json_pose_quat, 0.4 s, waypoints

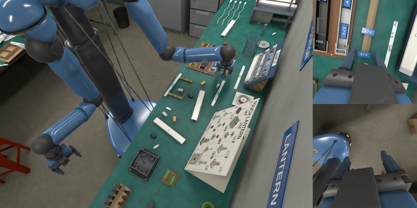R 167 -483 68, 1 -5 -100, 0 -100 5, 94. L 502 463 46, -6 37 -93, 99 15 0, 55. Base. Camera 727 -350 908, -41 37 -83, 78 61 -12
{"right": {"position": [0.167, -0.483, 0.068], "rotation": [0.024, 1.000, 0.000, 0.006], "gripper": 0.094}, "left": {"position": [0.502, 0.463, 0.046], "rotation": [0.147, -0.641, -0.744, -0.124], "gripper": 0.055}, "base": [0.000, 0.000, 0.000]}

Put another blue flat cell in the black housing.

{"left": {"position": [0.501, 0.463, 0.032], "rotation": [0.142, -0.640, -0.745, -0.124]}}
